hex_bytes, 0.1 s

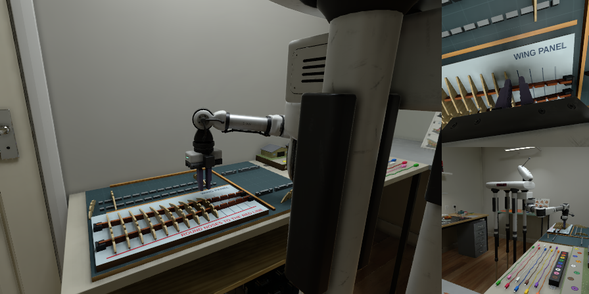R -55 311 732, 0 100 0, 87 0 50, 16. Base. Camera 388, 0 24 97, 100 0 0

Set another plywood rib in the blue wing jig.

929871804800800800DB2800800800
